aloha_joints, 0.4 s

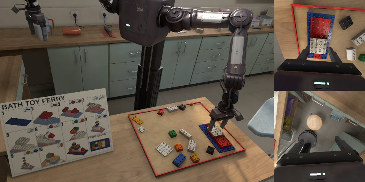R joints -34 140 25 90 -68 40 124, 512 -368 362, 0 0 -100, 0 -100 0, 110. L joints 49 109 -99 94 -42 9 -47, 182 620 67, 0 0 -100, 82 -57 0, 66. Torso joints 850. Base. Camera 1053 685 779, -68 -46 -57, -60 79 8
[0.862, 1.898, -1.728, 1.638, -0.724, 0.158, -0.817, 0.60, -0.587, 2.449, 0.433, 1.573, -1.193, 0.695, 2.164, 1.00, 0.850, 0.000, 0.000, 0.000]

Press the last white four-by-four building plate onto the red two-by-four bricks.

[0.937, 1.766, -1.601, 1.676, -0.909, 0.052, -0.546, 0.57, -0.588, 2.451, 0.433, 1.571, -1.193, 0.697, 2.164, 1.00, 0.849, 0.000, 0.000, 0.000]
